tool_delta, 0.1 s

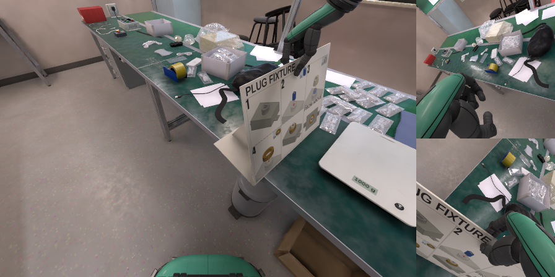R 237 184 393, 18 96 -22, -62 29 73, 0, tips 14 47 122, 21 59 125, 6 58 124, -11 43 55, -22 42 51. L -132 -79 314, 0 100 0, 0 0 -100, 11, tips 18 -28 107, 18 -65 107, 6 -43 74, -10 -40 66, -21 -39 60. Base. Head 0 35. Camera 390, 0 76 65, 100 0 0

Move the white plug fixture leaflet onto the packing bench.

R500520502500500500500t509535477i498481491m498481489r500500500l500500500 L500500500500500500501t500500500i500500500m500500501r500500501l501500500 B500500500
